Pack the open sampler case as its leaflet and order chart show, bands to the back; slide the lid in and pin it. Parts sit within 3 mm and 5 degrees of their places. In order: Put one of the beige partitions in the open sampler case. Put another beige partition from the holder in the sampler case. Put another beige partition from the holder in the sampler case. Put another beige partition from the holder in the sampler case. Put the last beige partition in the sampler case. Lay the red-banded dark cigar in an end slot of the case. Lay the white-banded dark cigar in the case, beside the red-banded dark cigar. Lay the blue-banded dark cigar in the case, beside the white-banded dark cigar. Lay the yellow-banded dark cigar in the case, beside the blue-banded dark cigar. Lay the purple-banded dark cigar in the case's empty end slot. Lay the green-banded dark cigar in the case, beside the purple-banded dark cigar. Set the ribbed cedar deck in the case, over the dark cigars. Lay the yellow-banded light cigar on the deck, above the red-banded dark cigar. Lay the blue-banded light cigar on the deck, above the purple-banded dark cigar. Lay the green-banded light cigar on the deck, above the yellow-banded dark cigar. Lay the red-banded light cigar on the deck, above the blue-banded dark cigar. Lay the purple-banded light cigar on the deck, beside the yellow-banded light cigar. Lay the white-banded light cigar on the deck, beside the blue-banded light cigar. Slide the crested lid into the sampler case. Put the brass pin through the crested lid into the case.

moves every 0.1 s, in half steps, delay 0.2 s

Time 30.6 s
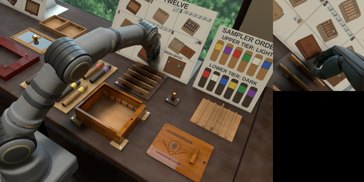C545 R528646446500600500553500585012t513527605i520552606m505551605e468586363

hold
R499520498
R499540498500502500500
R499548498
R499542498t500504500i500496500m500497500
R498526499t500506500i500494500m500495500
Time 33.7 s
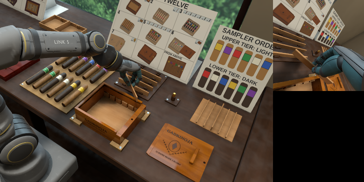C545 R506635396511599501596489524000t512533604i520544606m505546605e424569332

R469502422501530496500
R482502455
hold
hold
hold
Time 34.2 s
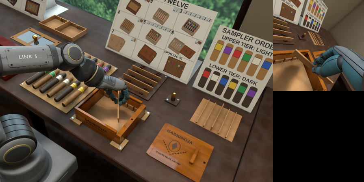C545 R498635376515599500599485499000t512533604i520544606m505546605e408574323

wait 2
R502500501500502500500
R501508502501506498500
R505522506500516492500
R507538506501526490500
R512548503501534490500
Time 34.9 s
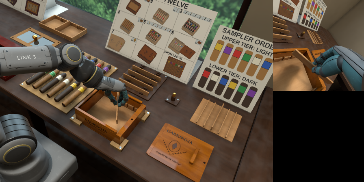C545 R497636376515599500599485497000t512533604i520544606m505546605e408574323

R515548498500540494500
R520542496499542496500
R521534494501542498500
R519526493500538500500
R512518493500528500500
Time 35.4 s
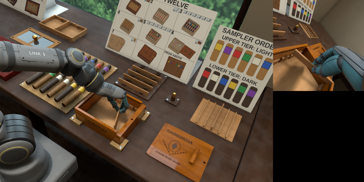C545 R500644376520598495594479474000t512533604i520544606m505546605e414571333

R507510496
hold
Rt503512496
hold
hold
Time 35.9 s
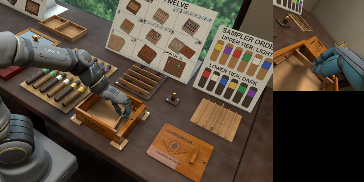C545 R502648374519598492588479457000t512533604i520544606m505546605e421569338

R504502501500510500500
R504502501501520502500
R506504502501526502500
R504504501501526502500
R504506501
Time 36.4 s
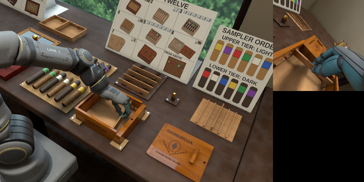C545 R502648374519598491586479453000t513533604i520544606m505545605e423569339

R502506501500510500500
R502508501
R502508501
hold
hold
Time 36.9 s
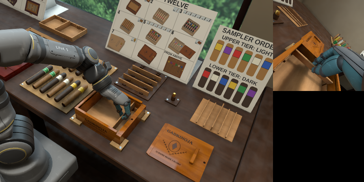C545 R502649374517598489580480443000t512533604i520544606m505545605e428569341

hold
hold
hold
R500506500494500492500
R499512502488500484500
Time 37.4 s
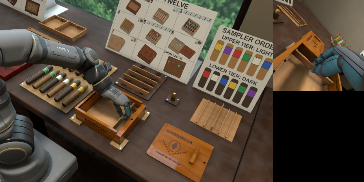C545 R502650374517598489580480443000t512533604i520544606m505545605e429569341

R498520501482500476500
R499522504479500471500
R499524502481500472500
R499524502484500477500t501509497i498494498m500496498
R499516502490498485500t500503499i499498499m500498499
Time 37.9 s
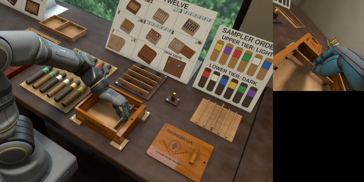C545 R502652374527594481576467445000t512533604i520544606m505546605e434569343

Rt500499500i500500499m500500499
R502504501t500498500i500501499m500501499
Rt501498500i500501500m500501500
Rt501498500i500502500m500502500
Rt501497500i500503500m500503500
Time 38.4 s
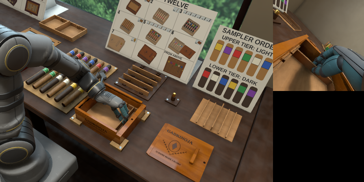C545 R502655374538589475573455448003t512532605i520546605m505548605e441570347

Rt500497500i500502500m500502500
Rt500499500i500503500
hold
R496482505499496502500i500501500
R490460512499492504500
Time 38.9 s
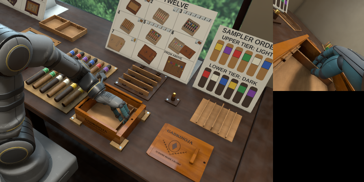C545 R503655374538589475573455448009t513528604i520550605m505550605e441570347

R492444521495484509500m501500500
R502438530494472515500
R513444541492464519500
R520452552492460521500t500499500m500501500
R524462559492456521500t500498500i500501500
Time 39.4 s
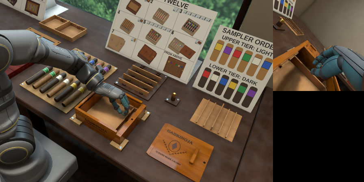C545 R502646378535591476580458457009t513529605i520550606m506550605e433569343

R527470564492456521500
R528476567494454521500t500499500
R528482569494454519500
R530486569496454520500
R530488569497454518500
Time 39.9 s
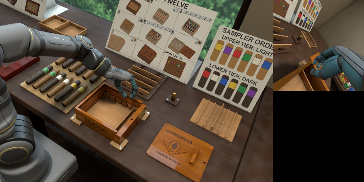C545 R506640391527594481594470487012t513527605i520551606m505551605e429569341

R530492569499456518500
R530494569499454518500
R530496569499454516500
R530498569499454516500
R530500569500454515500
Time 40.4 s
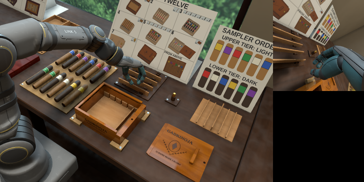C545 R512638405520597486597483519012t513527604i520551606m505551605e435569343

R530504569502454515500
R530506569502452515500
R530508569504452516500
R530510569504452514500
R530514569504452514500
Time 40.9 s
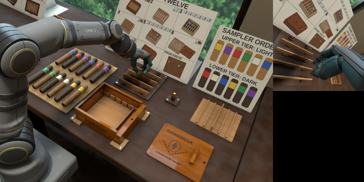C545 R517638420512599491587494550012t513527604i520551606m505551605e445571347

R530518567506452514500e587538509
R529524565507452512500e592546506
R526530554507456512500
R519534541507462511500
R511528526506474508500
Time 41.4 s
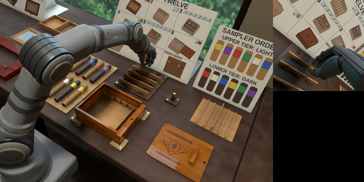C545 R523642434504600497565500576012t513527604i520551606m505551605e461577351

hold
R503506505502494501500
hold
hold
R500500500
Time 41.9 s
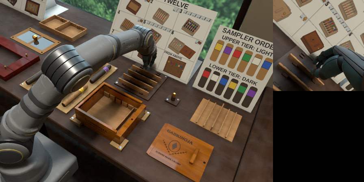C545 R524646438500600500554500584012t513527604i520551606m505551605e470583351

hold
hold
R499500502
R498502501
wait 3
R498520499
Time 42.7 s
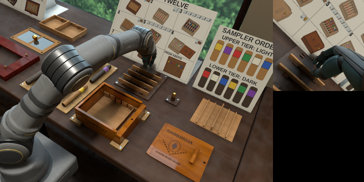C545 R524647439500600500553500585012t513527604i520551606m505551605e470583351

R499538498
R499546498
R498540499t500503500i500496500m500497500
R498524499t500505500i500494500m500495500
R500512500t500505500i500494500m500494500
R502504499500498500500t500505500i499494500m500494500
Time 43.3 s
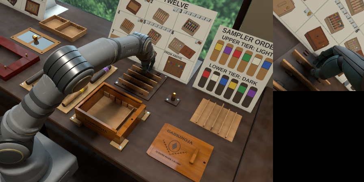C545 R524653438500600500553500585011t513527605i520551606m505551605e471584351

Rt500505500i499495500m500495500
Rt500503499i499497499m500498499
Rt501507497i499496498m499497498
Rt501511495i499495497m499496496
R500500500
